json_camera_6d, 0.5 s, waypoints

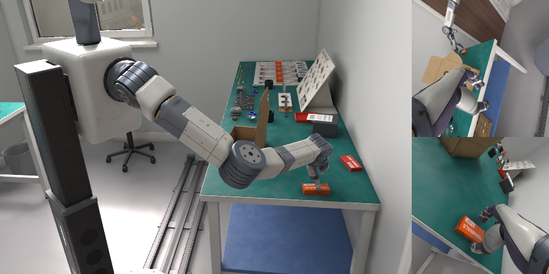R 396 160 1253, 29 87 40, 8 -44 89, 59, tips 15 9 124, 24 84 125, 6 84 125, -10 40 66, -21 39 59. L -164 -80 1537, 25 78 57, -65 -30 70, 36, tips 15 -21 125, 24 -72 126, 6 -73 126, -10 -40 67, -22 -39 60. Base. Camera 764, -6 -90 -44
{"right": {"position": [0.396, 0.160, 1.253], "rotation": [-0.952, 0.229, 0.203, 0.084, -0.444, 0.892], "gripper": 0.059, "thumb": [0.015, 0.009, 0.124], "index": [0.024, 0.084, 0.125], "middle": [0.006, 0.084, 0.125], "ring": [-0.010, 0.040, 0.066], "little": [-0.021, 0.039, 0.059]}, "left": {"position": [-0.164, -0.080, 1.537], "rotation": [-0.719, 0.543, -0.434, -0.650, -0.302, 0.698], "gripper": 0.036, "thumb": [0.015, -0.021, 0.125], "index": [0.024, -0.072, 0.126], "middle": [0.006, -0.073, 0.126], "ring": [-0.010, -0.040, 0.067], "little": [-0.022, -0.039, 0.060]}, "base": [0.000, 0.000, 0.000]}

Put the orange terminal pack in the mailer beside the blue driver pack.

{"right": {"position": [0.398, 0.183, 1.264], "rotation": [-0.952, 0.230, 0.203, 0.084, -0.444, 0.892], "gripper": 0.059, "thumb": [0.015, 0.009, 0.124], "index": [0.023, 0.084, 0.125], "middle": [0.006, 0.083, 0.125], "ring": [-0.010, 0.040, 0.066], "little": [-0.021, 0.039, 0.059]}, "left": {"position": [-0.164, -0.080, 1.537], "rotation": [-0.719, 0.543, -0.434, -0.650, -0.302, 0.698], "gripper": 0.036, "thumb": [0.015, -0.021, 0.125], "index": [0.024, -0.072, 0.125], "middle": [0.006, -0.073, 0.126], "ring": [-0.010, -0.040, 0.067], "little": [-0.021, -0.040, 0.059]}, "base": [0.000, 0.000, 0.000]}
